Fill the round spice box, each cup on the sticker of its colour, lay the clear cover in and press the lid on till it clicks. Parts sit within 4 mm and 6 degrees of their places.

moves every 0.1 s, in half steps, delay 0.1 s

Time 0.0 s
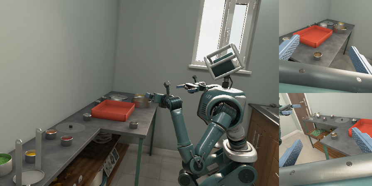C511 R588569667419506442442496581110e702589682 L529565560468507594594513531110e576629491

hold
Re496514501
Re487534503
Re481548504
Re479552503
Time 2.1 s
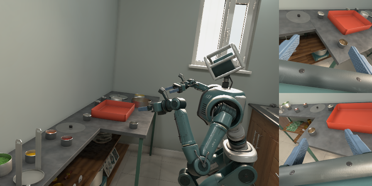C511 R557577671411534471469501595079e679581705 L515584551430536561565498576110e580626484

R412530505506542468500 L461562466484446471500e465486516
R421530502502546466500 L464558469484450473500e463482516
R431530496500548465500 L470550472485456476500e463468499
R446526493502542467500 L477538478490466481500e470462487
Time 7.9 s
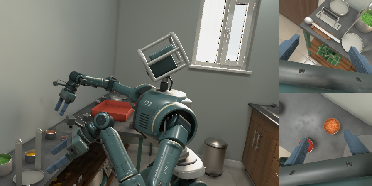C511 R395602545472593477435499576078e453566615 L434601420426563478471500596110e518616396

R477538501530452477500
R481534504529454480500
R483532502527456482500
R481538502522468487500
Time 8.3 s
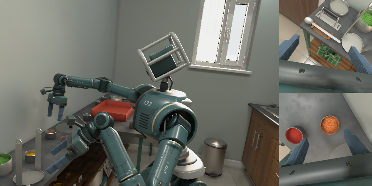C511 R390610545494600492412499548078e444566601 L434601420426563478471500596110e518616396

R482544500512482493500
R485544501505492497500
R490536500
R496520499
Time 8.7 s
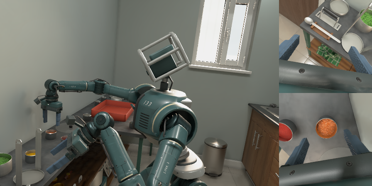C511 R387618545501600499407501537078e442568596 L434601420426563478471500596110e518616396

hold
R500500500
hold
R500502500
R500514500
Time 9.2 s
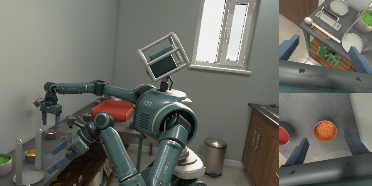C511 R386621545500600500407500537078e442569596 L434601420426563478471500596110e518616396

R501528502502500500500
R501538502
R501542502500500500497
R500538500
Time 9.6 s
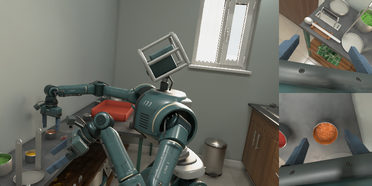C511 R386627545500600500407500537078e442573596 L434601420426563478471500596110e518616396

R500528500500500500477
R500516500
R500508500
hold
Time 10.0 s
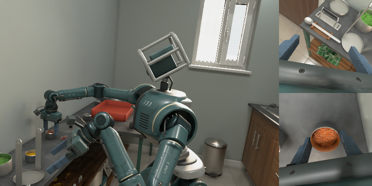C511 R386632545500600500407500537059e442574596 L434601420426563478471500596110e518616396

hold
R500482500500500500492e500484498 L500480500e490480489
R500460500 L500456500e478454480
R502432499 L498426500500498500500e466426471
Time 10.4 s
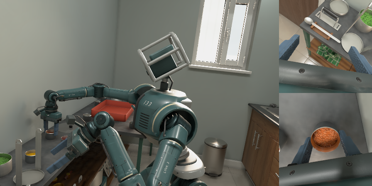C511 R386630545500600500407500537059e442572596 L434598420426563478471500596110e515612394

R510416500 L495408505500496498495e453408472
R528406503 L484406523e437398487
R548408507 L470416546500496498488e427400503
R569434511 L454444569e422410524
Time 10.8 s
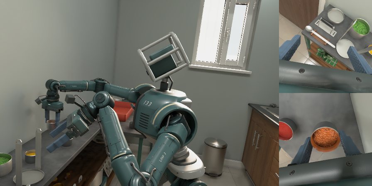C511 R391612545500600500407499537059e444564600 L432579424427564476469500595101e503591392

R581462514500500498500 L444472585500498500487e425422537
R571482511 L439492592500498500500e432434541
R550490506 L439498592500498500493e437430548
R526498502e506498510 L438500594500496500500e441430556
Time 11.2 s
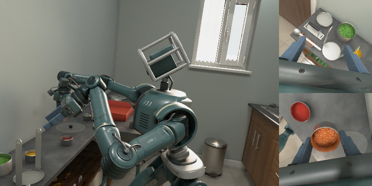C511 R406604548500600500407500537059e449562608 L420574442428565474466500594079e487575401

Re503502505 L438500594502496500500e443432564
L438502594502496500500e442454578
L438502594e441476591
L439506592500498498500e449486593
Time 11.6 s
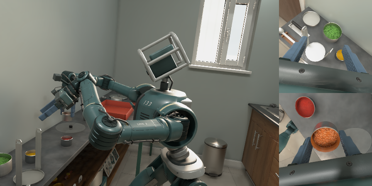C511 R408604548500600500407500537059e449562609 L409574460430565472463500593078e478565412

L439514590502496499500
L453534575502496500500
R500498500 L466554554
L480568530
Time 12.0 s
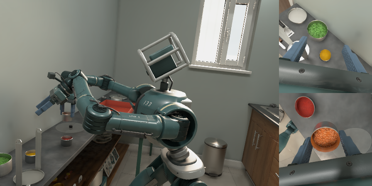C511 R408604548500600500407500537059e449562609 L397577478431566470460500592078e469564432

L490574516
L498578508
L501580502
L500578500
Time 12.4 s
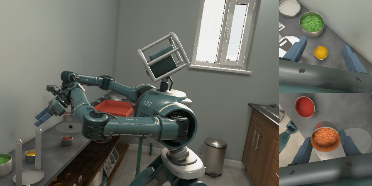C511 R408604548500600500407500537059e449562609 L394595482431566470460500592078e467574434

L500578500500500498500
L502576500
L502574500
L502562500
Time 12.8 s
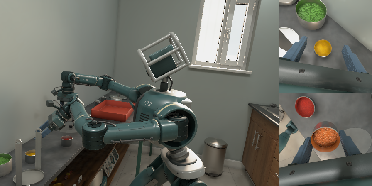C511 R408604548500600500407500537059e449562609 L394612482432566470460500592078e468583434

L500546500
L500524500
hold
hold
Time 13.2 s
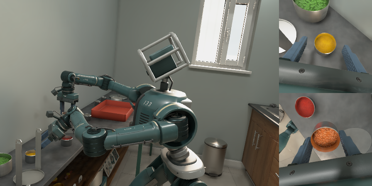C511 R408604548500600500407500537059e449562609 L394620482432566470460500592078e469586434

hold
L490510498
L483522496
L481534495
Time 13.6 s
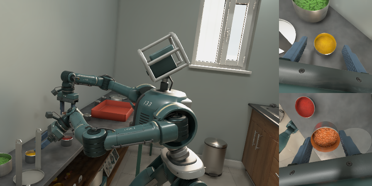C511 R408604548500600500407500537059e449562609 L393621482432566470460500592078e469586434

L481538495501500502497e501508504
L485534494e499504504
L489524495500500500477
L494514499
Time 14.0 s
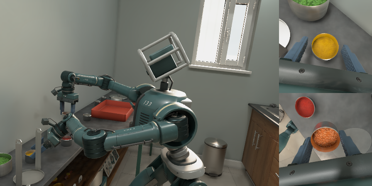C511 R408604548500600500407500537059e449562609 L389629481431566470460500592067e469588435

L498506500
hold
hold
L500484500500500500492
L500460500
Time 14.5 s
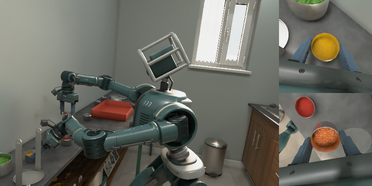C511 R408604548500600500407500537059e449562609 L388630481431566470460500592059e469588436

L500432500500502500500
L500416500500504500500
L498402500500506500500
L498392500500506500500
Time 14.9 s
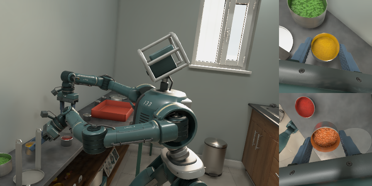C511 R408604548500600500407500537059e449562609 L388614481431566472462500592059e468580434

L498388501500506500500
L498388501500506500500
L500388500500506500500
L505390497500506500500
